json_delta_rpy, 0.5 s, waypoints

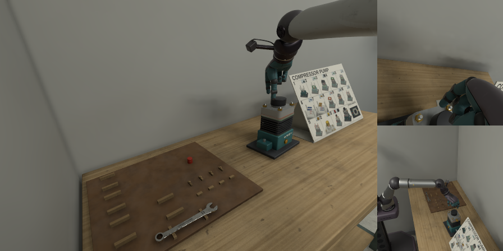R 621 -348 233, 0 0 -100, 78 -63 0, 42, tips 15 7 125, 15 85 125, 6 44 74, -10 40 66, -21 39 60. Base. Camera 178 225 417, 82 -41 -40, -48 -87 -9

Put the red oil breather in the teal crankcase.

{"arm": {"position": {"x": 27.7, "y": 160.4, "z": -34.4}, "rotation": {"roll": 0.3, "pitch": -0.3, "yaw": 3.5}, "grip": 0.21, "thumb": {"thumb_x": 0.0, "thumb_y": 14.2, "thumb_z": 0.0}, "index": {"index_x": 0.1, "index_y": -13.4, "index_z": 0.1}, "middle": {"middle_x": -0.2, "middle_y": -0.6, "middle_z": 0.5}, "ring": {"ring_x": 0.0, "ring_y": -0.1, "ring_z": 0.0}, "little": {"little_x": 0.2, "little_y": 0.0, "little_z": 0.1}}}
